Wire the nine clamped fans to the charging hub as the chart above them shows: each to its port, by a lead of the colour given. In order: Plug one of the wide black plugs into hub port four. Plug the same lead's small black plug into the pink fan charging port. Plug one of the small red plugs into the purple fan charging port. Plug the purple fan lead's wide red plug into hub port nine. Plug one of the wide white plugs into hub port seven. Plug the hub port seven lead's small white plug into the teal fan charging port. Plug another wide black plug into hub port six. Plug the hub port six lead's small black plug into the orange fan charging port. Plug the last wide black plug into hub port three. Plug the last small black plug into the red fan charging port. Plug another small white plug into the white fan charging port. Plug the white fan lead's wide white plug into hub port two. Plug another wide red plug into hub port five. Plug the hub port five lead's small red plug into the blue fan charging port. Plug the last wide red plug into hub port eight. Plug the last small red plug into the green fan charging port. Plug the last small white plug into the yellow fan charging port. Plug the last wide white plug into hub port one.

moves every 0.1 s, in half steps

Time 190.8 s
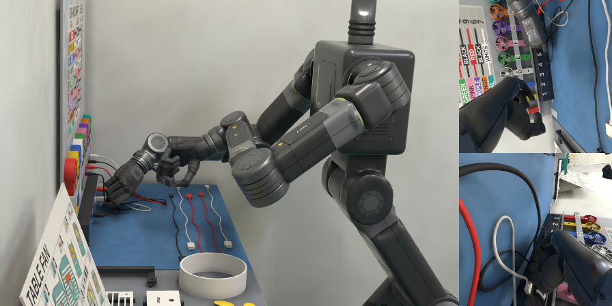C513 R421640686425564485519500402005t517533606i518560608m507546562r490544555l477542550e522605745 L467611643460564435585500448014t517474607i517433607m506456574r490459566l478461560e520587585

R496496499
R492494499
R490494499502498502500
R492498499
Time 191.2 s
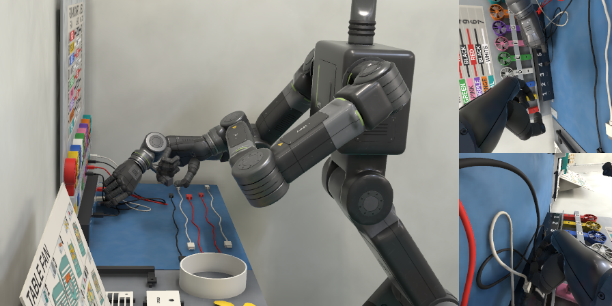C513 R420640686425564485520501402005t517533606i518560608m507546562r490544555l477542551e520604744 L467611643460564435585500448014t517474607i517433607m506456574r490459566l478461560e520587585

R494496501
hold
R498498498
R499500494
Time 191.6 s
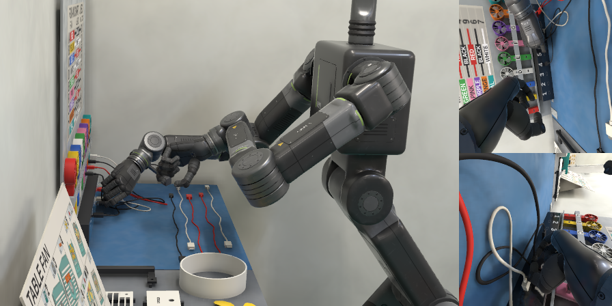C513 R419640686425564485520501402005t518533606i518560608m507546562r490544555l477542551e520604744 L467611643460564435585500448014t517474607i517433607m506456574r490459566l478461560e520587585

R497498496
R496498501t501514493i503486492r500500501l501500500
R496500499t502517491i504484490
R497500496502500500500t502519490i504482489
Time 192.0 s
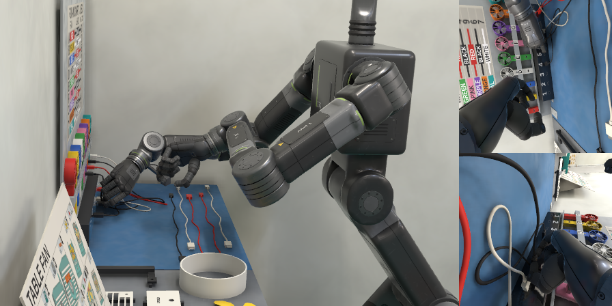C513 R418640686425564485520501402005t518533606i518560608m507546562r490543556l478542551e519603743 L467611643460564435585500448014t517474607i517433607m506456574r490459566l478461560e520587585

R494500499508496501500t502521488i504480487
R492500501512494502500t503523486i505478485
R492504501504498501500t503524485i505477484
R492504499496506501500
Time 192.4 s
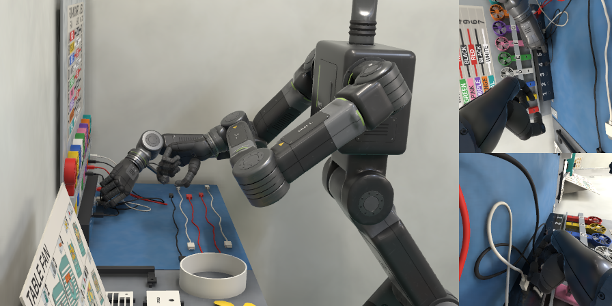C513 R418640686425564486522506403005t518533606i518560608m507546562r490543556l478542551e518602743 L467611643460564435585500448014t517474607i517433607m506456574r490459566l478461560e520587585

R492498497498510500500
R489490495506510501500
R490496497510502501500
R488504500506496501500
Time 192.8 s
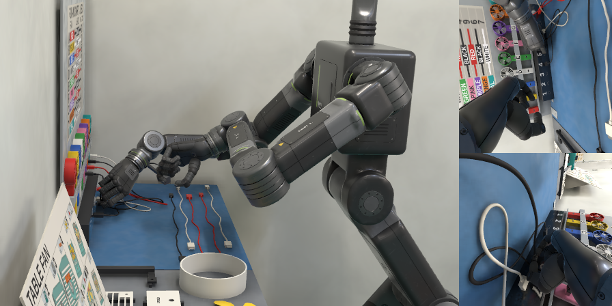C513 R418639686424564491518507402005t519533606i518560608m507546562r490543556l478542551e518603743 L467611643460564435585500448014t517474607i517433607m506456574r490459566l478461560e520587585

R490504501
R490500499
hold
hold
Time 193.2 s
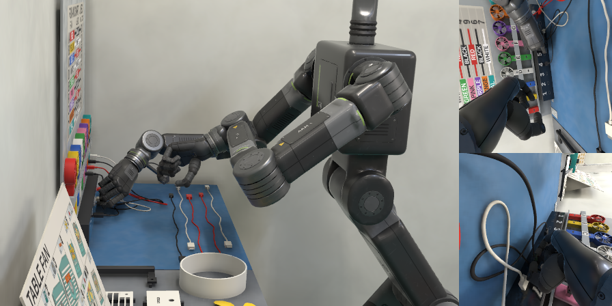C513 R417640686424564490520508402005t519533606i518560608m507546562r490543556l478542551e517602743 L467611643460564435585500448014t517474607i517433607m506456574r490459566l478461560e520587585

hold
R494498501t501521488i504480487m500499502r500499501l501499501
R496498501t500511494i502489493m500498506r500498504l500500503
R498498500t499500499i500500498m500499506r500498507l501498506
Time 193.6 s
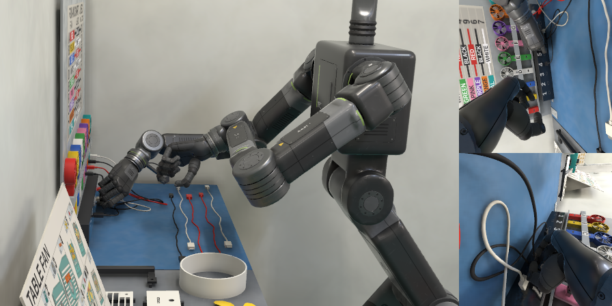C513 R417640686424564490520508402004t519533606i518560608m507544565r490542558l478542552e517602743 L467611643460564435585500448014t517474607i517433607m506456574r490459566l478461560e520587585

R502498500t498497500i499504499m500499508r500499504l501498507
R506500499t498496501i499504500m499500506r500500502
R510502501i499504501m499500505r500500502l500499503
R518504502i500501501
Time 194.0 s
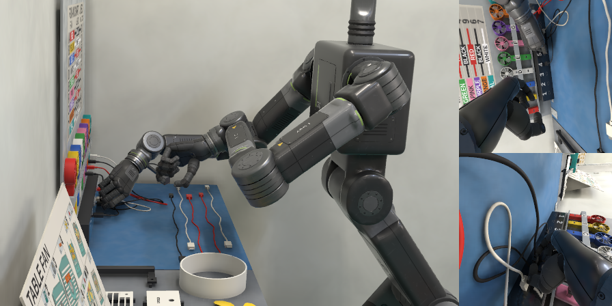C513 R418640686424564490520508402010t517529607i517565608m506544574r490541563l479539559e518603743 L467611643460564435585500448014t517474607i517433607m506456574r490459566l478461560e520587585

R523502503m500500501r500500502
R525502503t500501500i500499500r500500502
R520500501
Rr500499501
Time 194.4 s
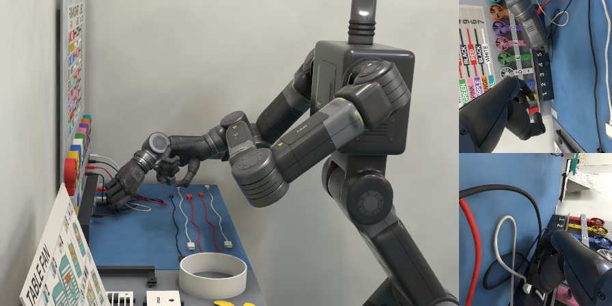C513 R422641687424564490520508402009t517530607i518565608m506544574r490541565l479539560e521604746 L467611643460564435585500448014t517474607i517433607m506456574r490459566l478461560e520587585

R506498499
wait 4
R504496499
hold
hold
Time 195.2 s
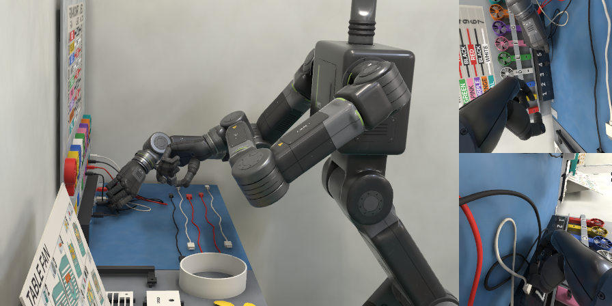C513 R422641687424564490520508402009t517530607i518565608m506544574r490540566l479539560e522604746 L467611643460564435585500448014t517474607i517433607m506456574r490459566l478461560e520587585

hold
Rt500502500i500497500
Rt501504500i501495500
Ri501495500
Rt500503500i501494500
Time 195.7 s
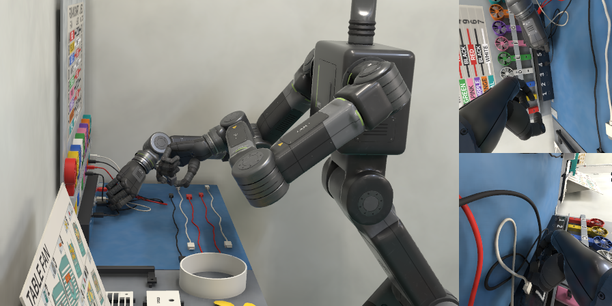C513 R422641687424564490520508402003t518533607i518560608m506544574r490540566l479539560e522604746 L467611643460564435585500448014t517474607i517433607m506456574r490459566l478461560e520587585

hold
Rt500502500
Rt500502500
Rt500502500
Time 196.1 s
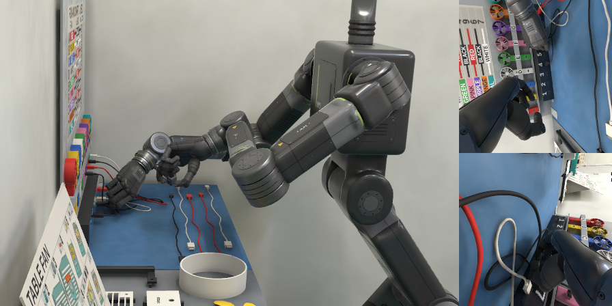C513 R422641687424564490520508402000t518536607i519557608m506544574r490540566l479539560e522604746 L467611643460564435585500448014t517474607i517433607m506456574r490459566l478461560e520587585

Rt500499499i500498499
Rt501502497i501494497m500500499r500500499l500500499
Rt500499499i500499499m500500501r500500501l501500500
Rt500503499i500497499m500500499r500500499l500500499
Rt499501502i499503501m500500501r500500501l500500501
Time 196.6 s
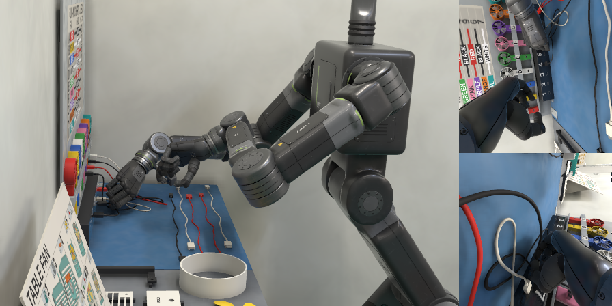C513 R422641687424564490520508402000t518537605i519554607m506543574r490540566l479539559e522604746 L467611643460564435585500448014t517474607i517433607m506456574r490459566l478461560e520587585

R498498498t500501501
R494498497t500500501
R490496497
R488494498
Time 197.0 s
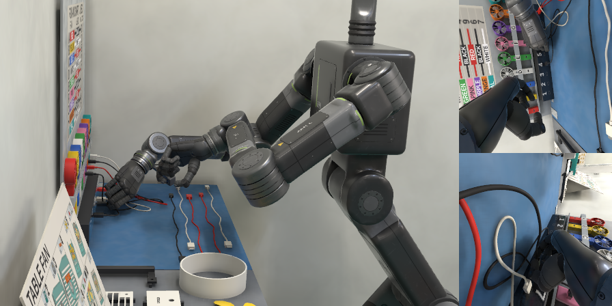C513 R422641687424564490520508402000t519538606i518557608m506543575r490540566l478539560e521604745 L467611643460564435585500448014t517474607i517433607m506456574r490459566l478461560e520587585

R484494498t499500501
R482492498t498500501
R480490499t498500500i500499500m500500499r500500499l500500499
R477488497t499502499i501497499m500500497r500500498l501501498
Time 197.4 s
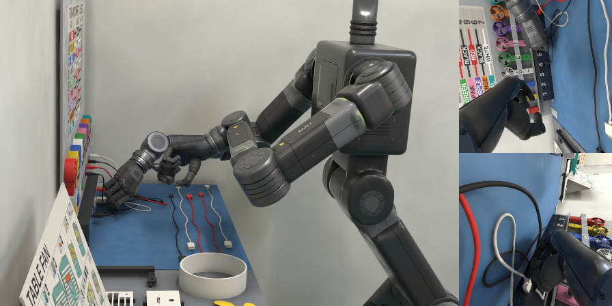C513 R421641687425565490520509402000t519538605i519556607m506544574r490540566l478539560e520603745 L468611643460564435585500448014t517474607i517433607m506456574r490459566l478461560e520587585

R479494495t499505498i501494498r500500497l501500497
R485502494t500507497i501493497m500500497r500500497l501500497
R488500498t499507497m500500497r500500497
R488496500i501493497m500500497r500500497l501500497
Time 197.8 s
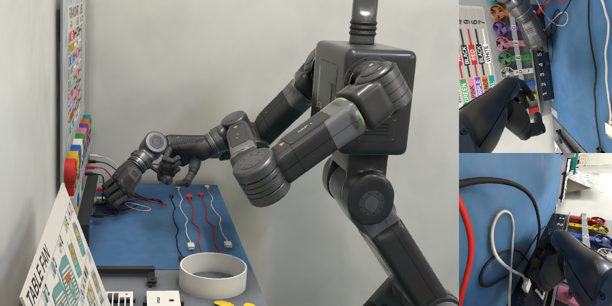C513 R420641686424565490520509402000t520539604i519556606m506544570r490540562l479539556e519603744 L468611643460564435585500448014t517474607i517433607m506456574r490459566l478461560e520587585

Rm500500497r500500497
Rm500500497r500500497l500500498
R488494500m500500497r500500497l500500498
hold
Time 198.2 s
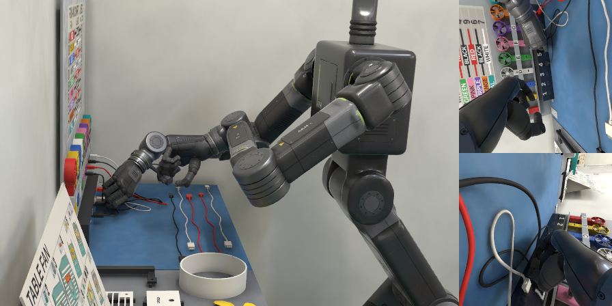C513 R420641686424565490520509402000t520539604i519556606m506544566r491540558l479539553e519603744 L467611643460564435585500448014t517474607i517433607m506456574r490459566l478461560e520587585

Rt499506498m500500497r499501498l500501498
R490494499t499505498i501495498m500500499r499501500l500501500 L501500494500498500500
R492494501t498499501i500501500m500500503r500500503l500500503 L504504483502494500500
R496496501t498492503i499507501m500500506r500500507l500501504 L507508475502490500500
R502496502t497490502i498510502m500500506l500499505 L509508473500488500500
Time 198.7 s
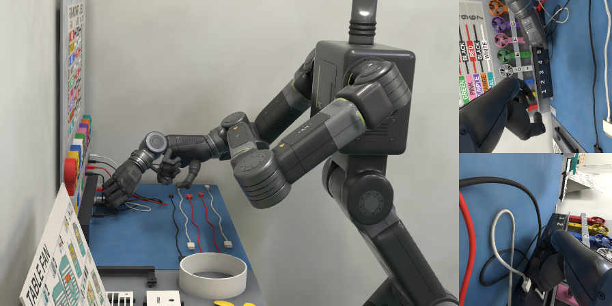C513 R420641686424564490520509402000t520539604i519557606m506544567r490540560l479540554e519603744 L468611641462565434587500450014t517474607i517433607m506456574r490459566l478461560e521587584

R508492501500500502500t497488503i498510502m500500506r500500504l500499504 L511508472500488500500
R516486502t497489502i498507501r500500502 L511506474500488500500
R529474502498500500500t499496501i499502501r500500502 L511506474500488500500
R539462505492500497500t500501500i500499500m500500501r500500501l501500501 L511506474500488500500
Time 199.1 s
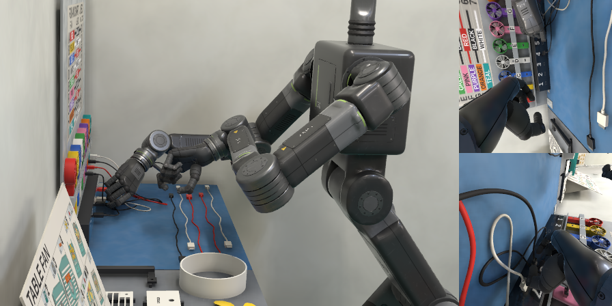C513 R422638687424564490520508402015t517526607i517568608m506543574r490540566l478539559e522604747 L470613636468565431591500458014t517474607i517433607m506456574r490459566l478461560e523589582

R545444506488500498500 L513506472500488500500
R549428508488500498500 L512506472500488500500e505500489
R551414507492500499500i500499500 L511506474500488500500
R551410507496502499500 L511506474500488500500
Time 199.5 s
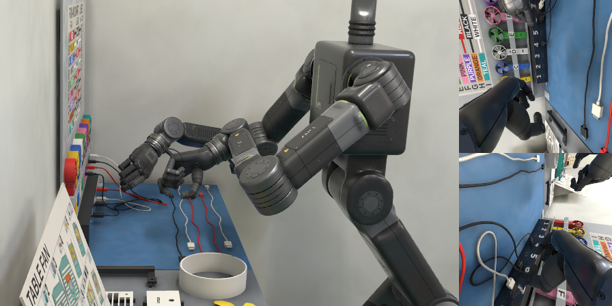C513 R432626688425564485520501402012t517528607i517566608m506543574r490540566l479539560e527604755 L472615630474565429594500465014t517474607i517433607m506456574r490459566l478461560e524589580

R541426505 L509506479500490500500
R523460503
hold
hold
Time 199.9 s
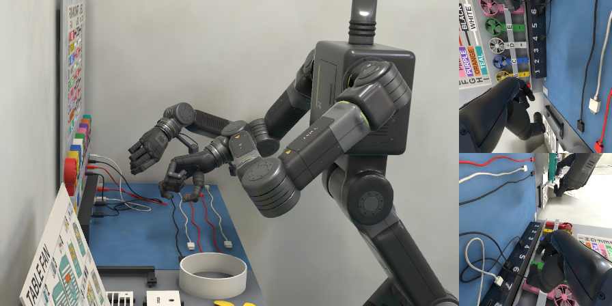C513 R437616689425564486519500402011t517528607i517566608m506543574r490540566l479539560e529602759 L473616628477565427595500470014t517474607i517433607m506456574r490459566l478461560e526590579

hold
R502498498
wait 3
R502498498
hold
hold
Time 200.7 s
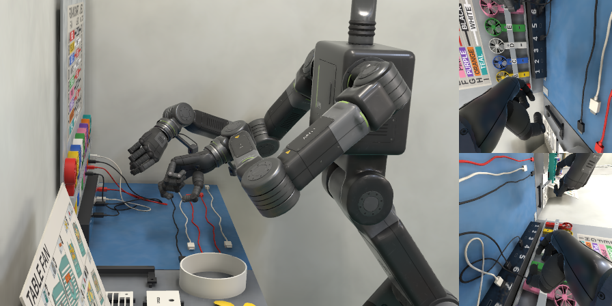C513 R437617689425564486519500402011t517528607i517566608m506543574r490540566l479539560e529602759 L473616628477565427595500470014t517474607i517433607m506456574r490459566l478461560e526590579

Re506512483
R502496498e513528460
Re518540439
Re519542429
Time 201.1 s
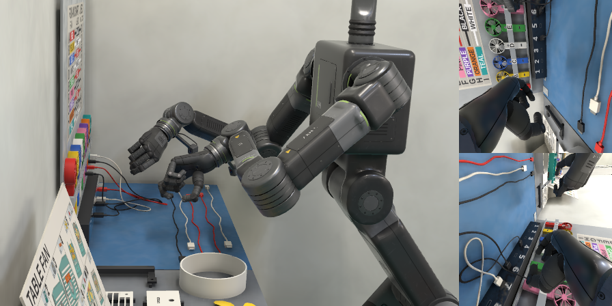C513 R437616689425564485519500402011t517528607i517566608m506543574r490540566l479539560e530607753 L473616628477565427595500470014t517474607i517433607m506456574r490459566l478461560e526590579

Re516540425
Re514534422
Re511530418
Re509520432
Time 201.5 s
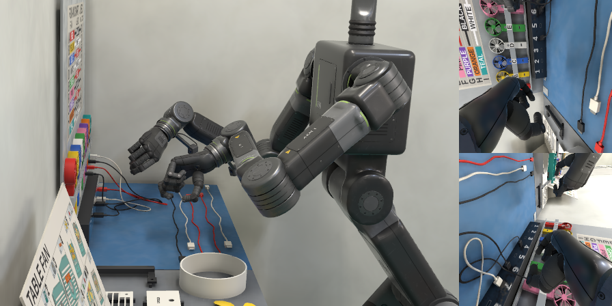C513 R437616689425564485519500402011t517528607i517566608m506543574r490540566l479539560e533613738 L473616628477565427595500470014t517474607i517433607m506456574r490459566l478461560e526590579

hold
R502498500
hold
hold
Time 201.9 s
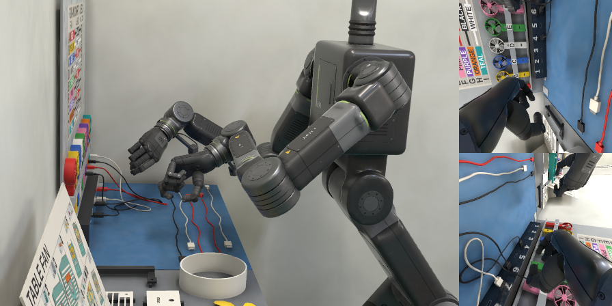C513 R437616689425564486519500402011t517528607i517566608m506543574r490540566l479539560e534615733 L473616628477565427595500470014t517474607i517433607m506456574r490459566l478461560e526590579

hold
R513486510500512500500e516504514 L505502489500496500500
R525478521500522500500e530506526 L509504479500490500500
R530482528500532500500e543514519 L513506474500488500500
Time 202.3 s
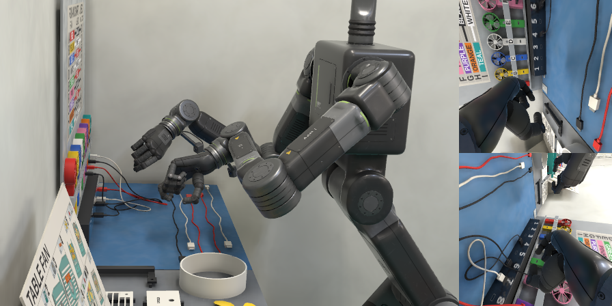C513 R439614692424564493510500400011t517528607i517566608m506543574r490540566l479539560e536615735 L474616625480565427596500473014t517474607i517433607m506456574r490459566l478461560e526590579

R526494533500538502500e549518502 L513506474500488500500
R525504535500542500500e551518505 L511508474500488500500
R523506535500542500500e549514504 L511508472500488500500
R523506535500542500500e546512498 L511508474500488500500
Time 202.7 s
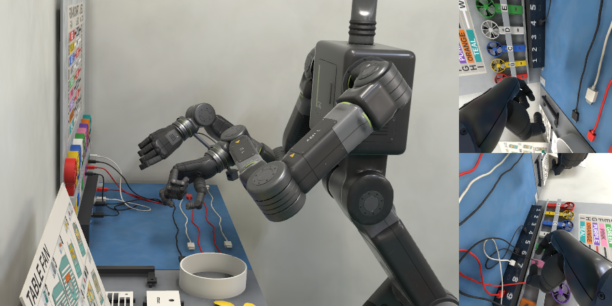C513 R444615700425565513482500402011t517528607i517566608m506543574r490540566l479539560e545618737 L476618620486565425598500481014t517474607i517433607m506456574r490459566l478461560e528591577

R523506535500542502500e542512497 L511506474498488500500
R523506535500542500500e538510497 L509506475500488500500
R523506535500542500500e533506502 L509508475500488500500
R523506535500542500500e529502506 L509506477500488500500e528526500
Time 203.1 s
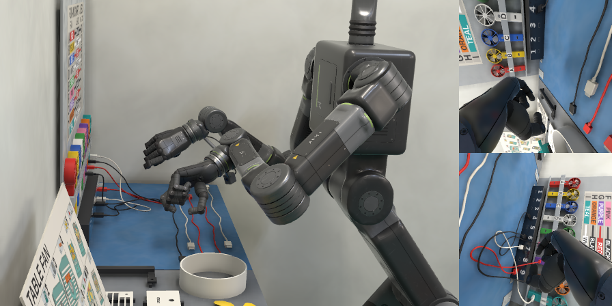C513 R448617708432565534455499411011t517528607i517566608m506543574r490540566l479539560e553620736 L478620615492565424599500489014t517474607i517433607m506456574r490459566l478461560e530592575

R521508536502542500500e526504499 L509508475500488500500e543546508
R523506535502542500500e522504495 L509512477500490500500e541542509
R523506533500542500500e516502500 L507514479498490500500
R523506533500542500500e512502500 L504518485498490500500
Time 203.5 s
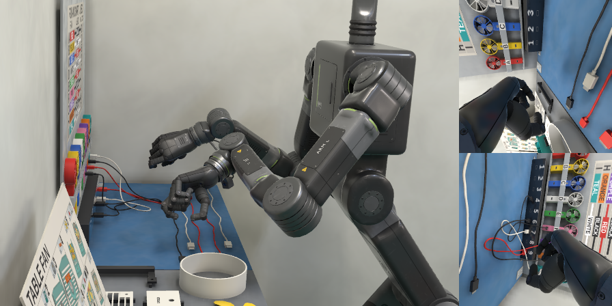C513 R453618715444565552432500427011t517528607i517566608m506543574r490540566l479539560e557621737 L480622611497565424600500496014t517474607i517433607m506456574r490459566l478461560e537599576

R521508536500542500500e508502497 L503522490500490500500
R521508536502542500500e502500502 L501526496500492500500
R521506536502542500500e495498509 L501526496500492500500
R521506536500542500500e497500496 L501528496500494500500
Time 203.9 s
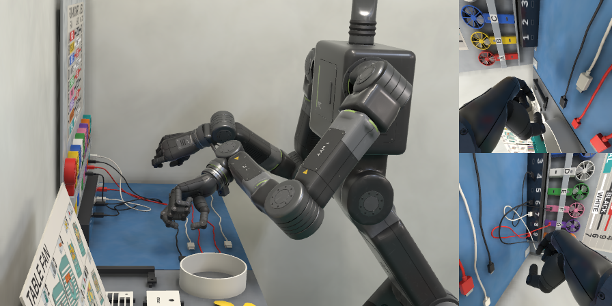C513 R457620722458564564416500446011t517528607i517566608m506543574r490540566l479539560e558621737 L480627610501565424600500502014t517474607i517433607m506456574r490459566l478461560e538600577

R521508536500542500500e497502490 L501526494500494500500
R518520532500540500500e495500495 L501526494500492500500
R514534528502538500500e491498505 L501526494500492500500
R507556521502534500500e493498507 L501526496500492500500
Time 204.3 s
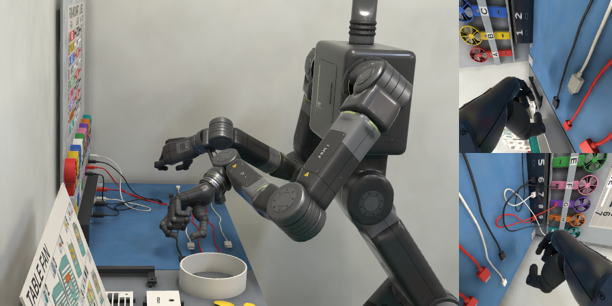C513 R462625730479564574404500473011t517528607i517566608m506543574r490540566l479539560e557621737 L481633609506564424600500507014t517474607i517433607m506456574r490459566l478461560e539602578

R502568516500530500500e499500496 L501524496500492500500
R501562510500522500500 L499518496
R501546504500514500500 L499512496500496502500
R500524502500508500500
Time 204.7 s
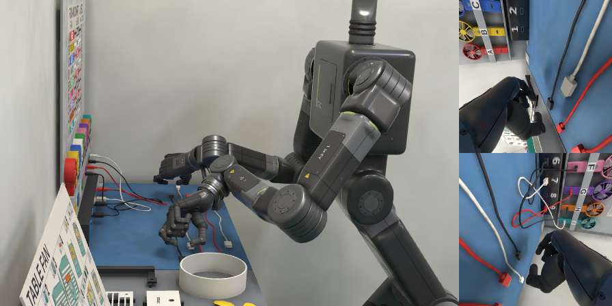C513 R462636731490564576401500487011t517528607i517566608m506543574r490540566l479539560e558621735 L481636608508564424599500511014t517474607i517433607m506456574r490459566l478461560e540603580

R500510500 L502502500
hold
hold
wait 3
R498498502 L500500500
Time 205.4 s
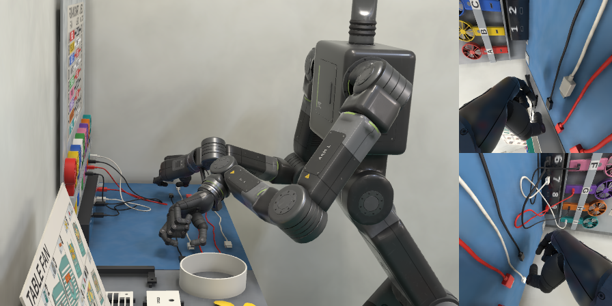C513 R462637732490565576401500488011t517528607i517566608m506543574r490540566l479539560e558621735 L481637608508564424599500511014t517474607i517433607m506456574r490459566l478461560e540603580

hold
hold
hold
R502518500500490500500 L498516498500494500500
R502534498500484500500 L496534499500486498500
